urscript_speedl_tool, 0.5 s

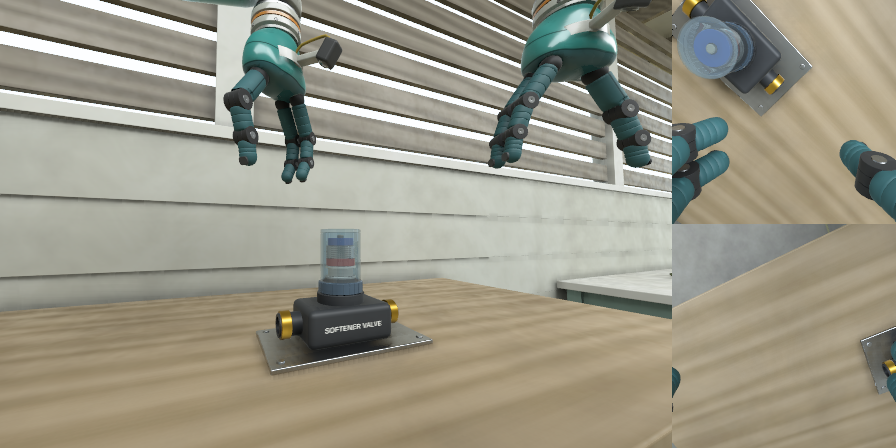R 253 -92 285, 0 100 0, -100 0 -4, 126, tips 0 -75 146, 12 74 147, -12 74 147. L -73 -90 316, 0 100 0, -41 0 -91, 69, tips 0 44 145, 12 -42 147, -12 -42 147. Base. Camera 982, 0 -5 100, 100 0 0

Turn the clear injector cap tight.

halt
